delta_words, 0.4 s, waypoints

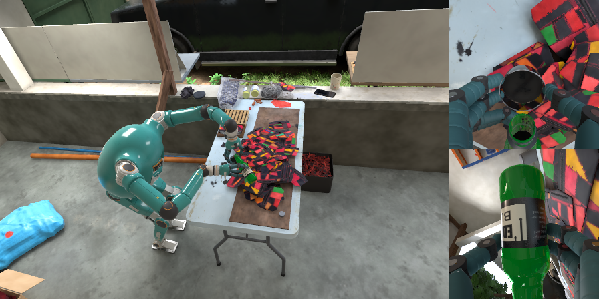R -15 1165 1146, 99 15 7, -17 94 31, 47, tips 0 -32 145, 12 33 146, -12 31 146. L -71 1165 1246, 1 100 0, 89 -1 46, 48, tips 0 32 145, 12 -33 146, -12 -34 146. Base. Camera 1312, -7 66 75, 99 11 0

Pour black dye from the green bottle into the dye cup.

R up 1 tipaway 0 close 15t500531488i500472492m500475493 L right 0 close 15t500492498i500506499m500506499 B500500500
